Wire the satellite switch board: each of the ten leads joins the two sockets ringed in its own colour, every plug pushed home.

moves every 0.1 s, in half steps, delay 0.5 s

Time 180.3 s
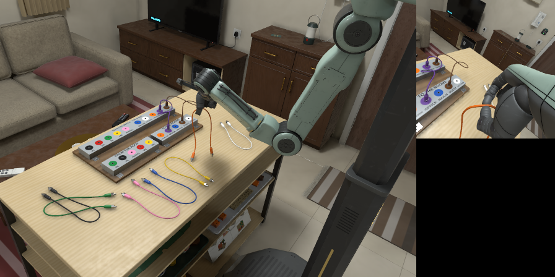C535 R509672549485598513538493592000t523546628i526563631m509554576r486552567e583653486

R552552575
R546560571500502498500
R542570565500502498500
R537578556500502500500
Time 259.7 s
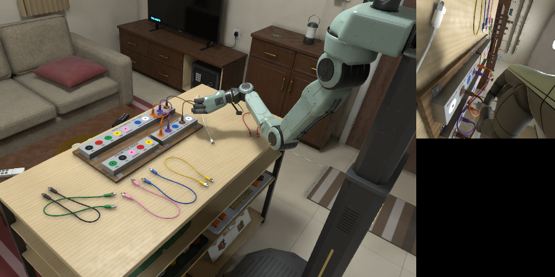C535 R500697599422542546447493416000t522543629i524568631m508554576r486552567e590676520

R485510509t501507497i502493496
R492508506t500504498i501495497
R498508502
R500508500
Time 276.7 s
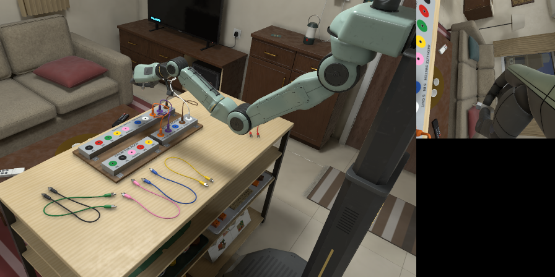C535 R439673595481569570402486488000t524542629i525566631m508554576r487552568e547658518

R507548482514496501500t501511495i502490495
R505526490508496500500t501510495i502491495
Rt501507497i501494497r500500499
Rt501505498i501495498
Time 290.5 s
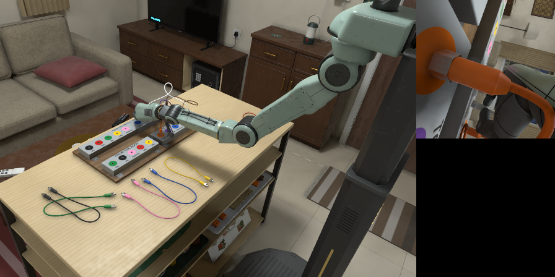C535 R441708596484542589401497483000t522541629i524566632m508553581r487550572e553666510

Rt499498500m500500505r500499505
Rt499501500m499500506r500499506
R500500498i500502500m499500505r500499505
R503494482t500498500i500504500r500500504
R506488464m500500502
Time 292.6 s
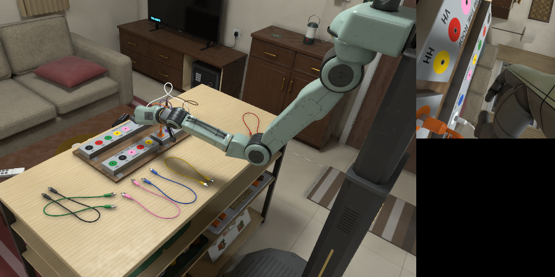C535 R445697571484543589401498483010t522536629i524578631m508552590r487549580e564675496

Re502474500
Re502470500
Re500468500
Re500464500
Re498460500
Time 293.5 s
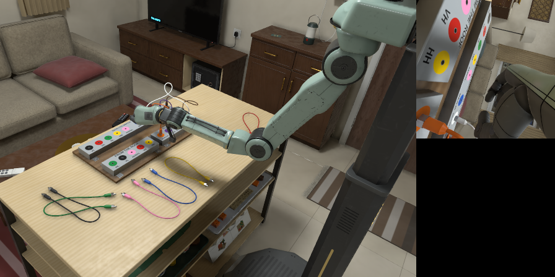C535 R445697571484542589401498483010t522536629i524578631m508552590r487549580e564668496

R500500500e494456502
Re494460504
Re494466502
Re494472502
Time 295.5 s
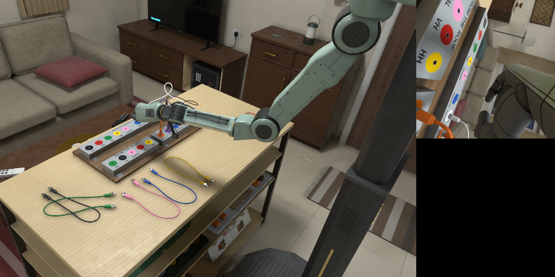C535 R447690567483542589402502480010t522535629i524578631m508552590r487549580e566647494

R531482446495468486500
R529490452493468486500
R529498456493466486500
R526504459493466486500
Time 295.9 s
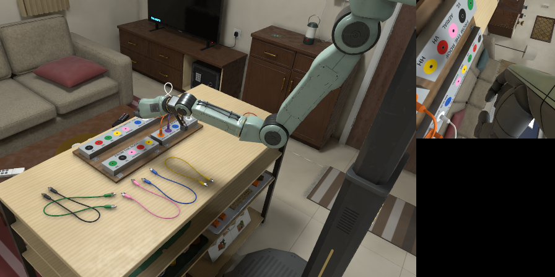C535 R451680558475545586406509467010t522535629i524578631m508552590r487549580e574651491

R526512459491466483500
R527516455491466485500
R529522454493468486500
R529528450493468486500
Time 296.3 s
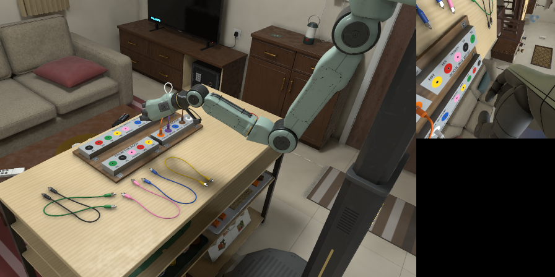C535 R457676546460552576418517445010t522535629i524578631m508552590r487549580e581653489

R531532446491466485500
R533534444491466485500
R535536442491466485500
R535536442491466485500
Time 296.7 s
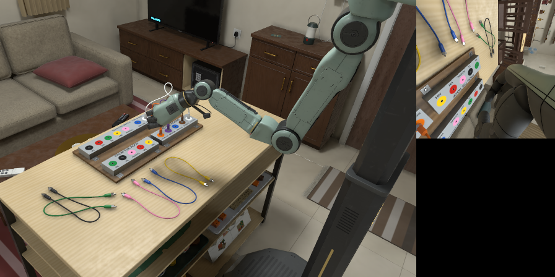C535 R463678535447560560438521424010t522535629i524578631m508552590r487549580e584654489

R535536442491466485500
R533536442489468485500
R533536442491468485500
R533536442491466485500
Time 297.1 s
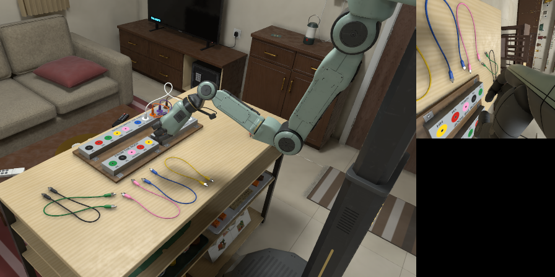C535 R469684522440568542462521410010t522535629i524578631m508552590r487549580e587655489

R535536440491464485500
R533534442491466485500
R533532442491466485500
R533532440491466485500
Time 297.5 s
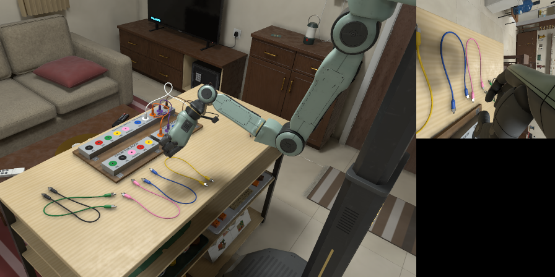C535 R477692507439576521488518402010t522535629i524578631m508552590r487549580e588655488

R533534440491466487500
R533534440491466487500
R533532440491466487500
R531530444491468487500
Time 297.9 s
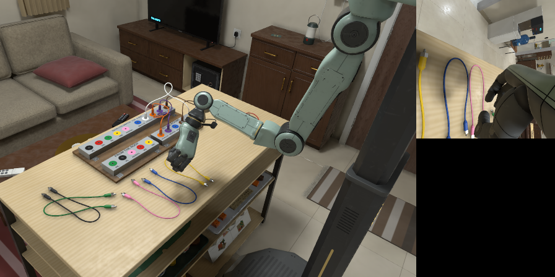C535 R485700493443582501515511402010t522535629i524578631m508552590r487549580e586655488

R527524453493474490500
R520518467494480494500
R509510482496488496500
R502502496
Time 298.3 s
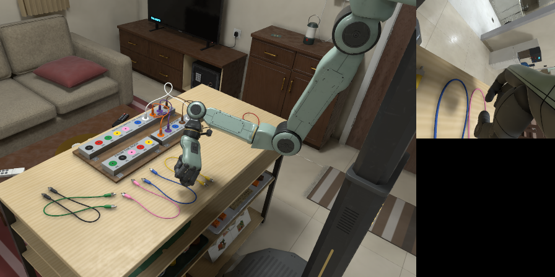C535 R492707479454587481541503409010t522535629i524578631m508552590r487549580e583654487

hold
hold
R508516504500504500500
R515534511
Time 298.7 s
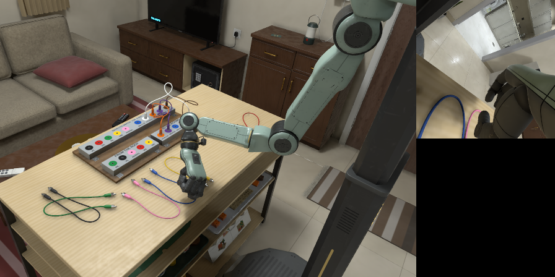C535 R499713468465588468559494419010t522535629i524578631m508552590r487549580e580653486

R519542513500506500500
R517542513
R514534509502504502500
R508526504
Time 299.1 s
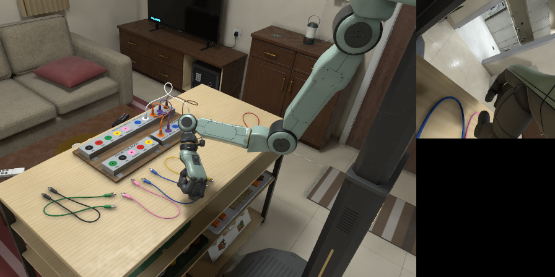C535 R499713467466588467560493420010t522535629i524578631m508552590r487549580e579653486

R504522502500500500500
R500520500
hold
R502508500
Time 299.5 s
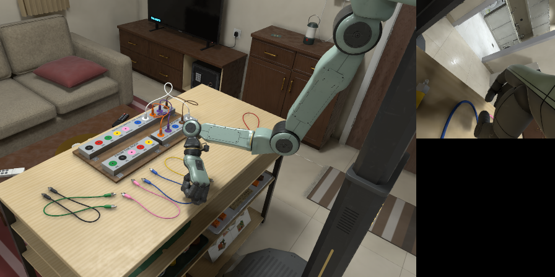C535 R503721470465588468557493418010t522535629i524578631m508552590r487549580e582654486

Rt500503501i500496500
Rt500504501i500495500
hold
Ri501495500
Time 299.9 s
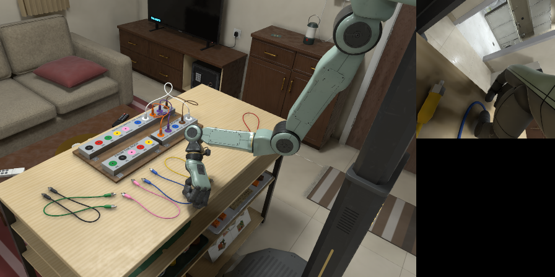C535 R503726470464588468557494418010t522536628i524578631m508552590r487549580e582654487

hold
Ri501495500
Rt501501501
Rt501502501i500496501
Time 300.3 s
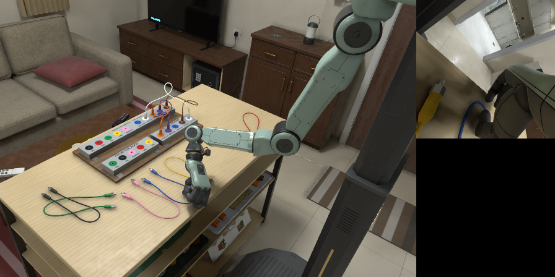C535 R504726470464588469557494418007t521538628i523576630m508552590r487549580e582654487

Rt501503501i500496501
Ri500496501
R500508498t501503500i501495500
Rt501504500
Ri501496500
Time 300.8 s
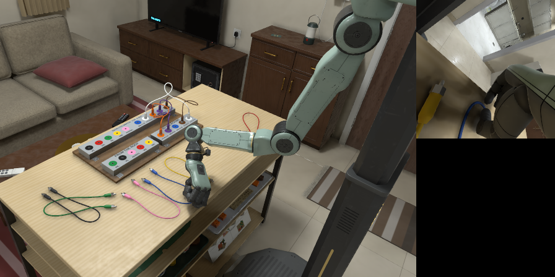C535 R504726470464588469557494418002t521541628i524571630m508552590r487549580e582654487

Rt500503500i500496501
Rt500503500i500496501
Rt500504500
Ri500496501
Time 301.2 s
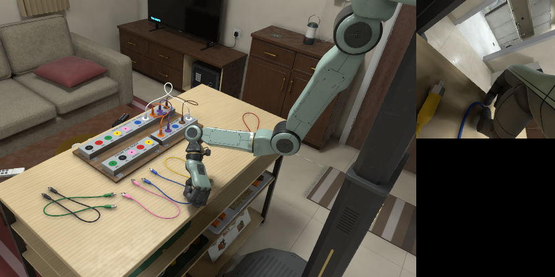C535 R504726470464588469557494418000t522544629i525568630m508552590r487549580e582654487

Rt500504500
Rt500504500
Rt501500499i500500501
Rt501503498i501497499m500500499r500500499
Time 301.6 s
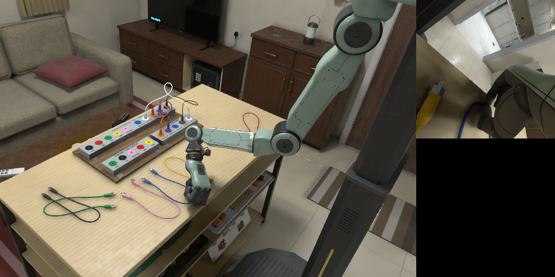C535 R504726470464588469557494418000t522548629i525565630m508552590r487549580e582654487

Rt501505497i501495498m500500496r500500497
Rt501507496i501493497r500500496
Rm500500496
R498504502m500500496r500500497
R498496502m500500496r500500497
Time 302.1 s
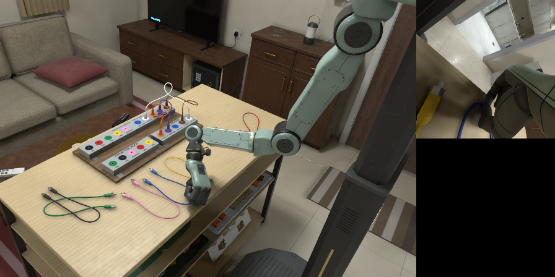C535 R504726470464588469557494418000t522549629i525565631m508552590r487549580e582654487

R498488500m500500496r500500497
R500480500t501506497i501495498m500500496r500501497
R502474500t501504498i501497499m500500496r500501497
R502470500t501503498m500501498
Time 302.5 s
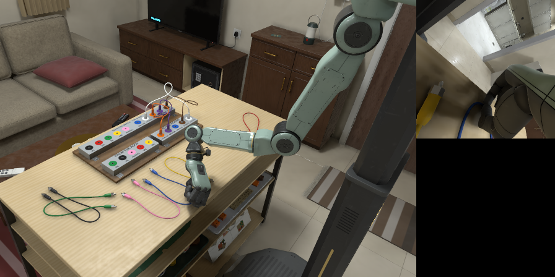C535 R504726470464588469557494418000t522550629i525565630m508553585r487549576e582654487

R500476500r500501499
R498490500m500500501
Ri500497499m500500502r500500501
hold
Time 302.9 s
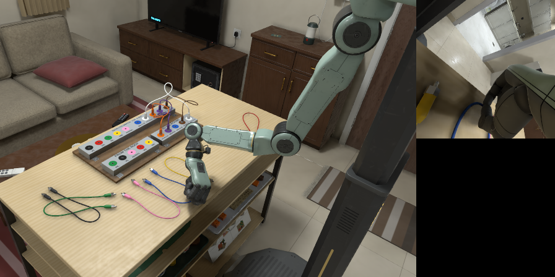C535 R504723470464588469557494418000t522549629i525565631m508553580r487549572e583654486

hold
hold
R496490502500508498500
R492478506498518496500
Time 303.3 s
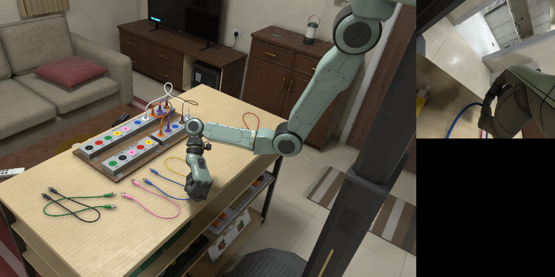C535 R504719470464588469557494418000t522549629i525565631m508553579r487550570e584654486

R490466507496528494500
R487458509494534494500
R485454509494534492500t501504498
R485454509494534492500t501505497i501497498
R485454509494536492500t501504498m500500499r500500499
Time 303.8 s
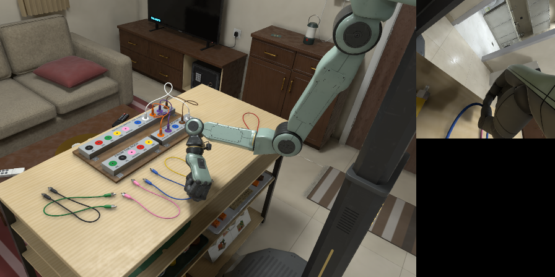C535 R503718470464588470555493416000t522549629i525564631m508553580r487550571e584654486

R485454509492536494500t501505497
R485452511492536494500t501504498i500497499
R485452511492536492500
R485452509490536491500m500500501r500500501
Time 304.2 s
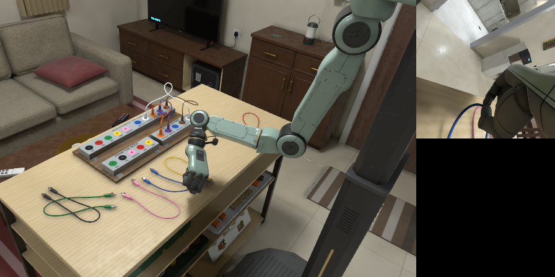C535 R500709473463589475533488406000t522549629i525564631m508553580r487550571e588655486

R485452509490536493500
R485454511492534494500
R485454511492534494500
R487452513490536493500t501504498
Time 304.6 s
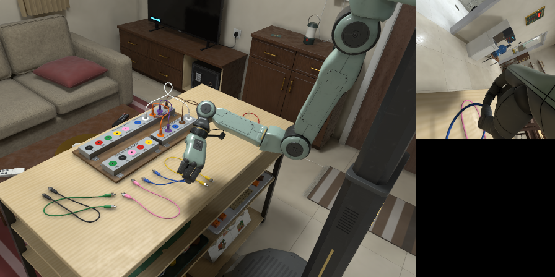C535 R497699475462591481505482402000t522549629i525564631m508553579r487550570e592656485

R487452513490536493500
R489456515490536493500
R491458516490534493500t501505497i501497498
R491458518490534495500t501504498m500500499r500500499
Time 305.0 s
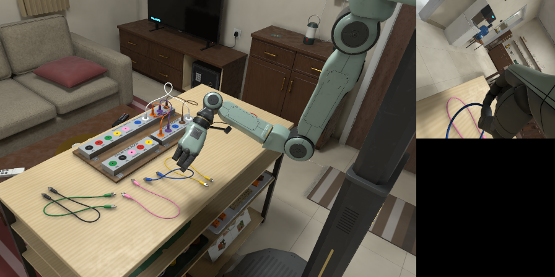C535 R494688478464592486477476406000t522549630i525564631m508553580r487550571e595656484

R491460520490536495500t501505497
R495462522490536493500t501504498
R495464526490534493500
R496466528490534495500t501505497
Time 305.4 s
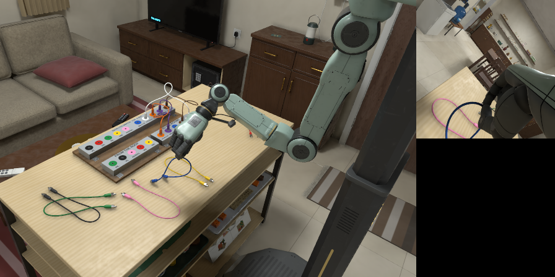C535 R491677481466593489448471419000t522549630i525564631m508553580r487550571e598657483

R496466530490536495500i500496498m500500499r500501499
R498470532490536495500t501504498i500497499r500501500
R500472534490536495500m501500500
R502474536490536495500t501504498m500500501r500500501
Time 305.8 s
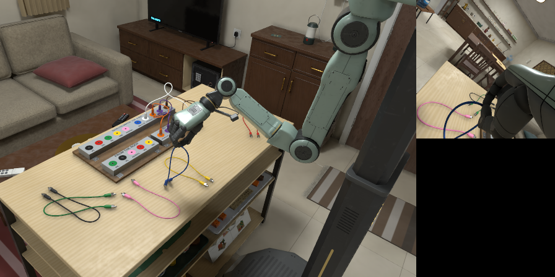C535 R490669485467594491430469436000t522549629i526564631m508553579r487550570e599657482

R502476538490536495500r500499501
R502480538492536496500t501505497i501497498
R504484538492536496500
R506486540492536498500
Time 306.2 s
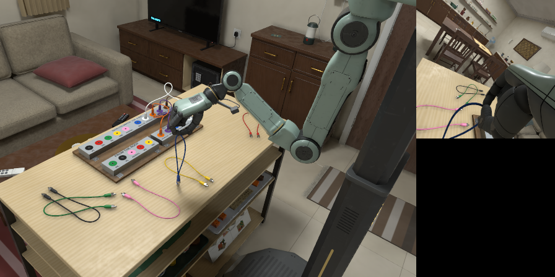C535 R489662492469595492414468460000t522549629i525564631m508553579r487551570e600657482

R506488542492536498500i500496498m500500499r500501499
R506490542490534495500
R504494540492532496500r500501498
R503498526496520498500
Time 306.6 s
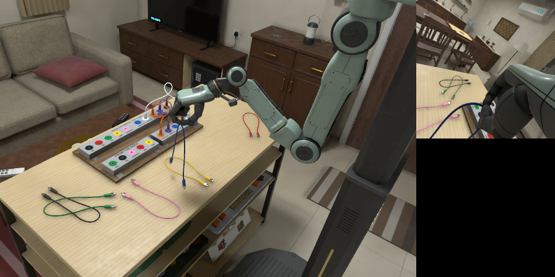C535 R489657500470595493406469488000t522549630i525564631m508553579r487550571e600657482

Rm500500499
R500500500500502500500
Rt501504498i501497499r500500501
Rm500500502r500499502
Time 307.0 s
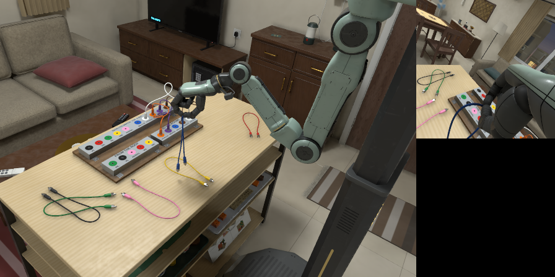C535 R491654510471595493405472516000t522549629i525564631m508553579r487551570e600657482

hold
R500500502
R503500518498514498500m500500501r500500501
R506498536494528498500
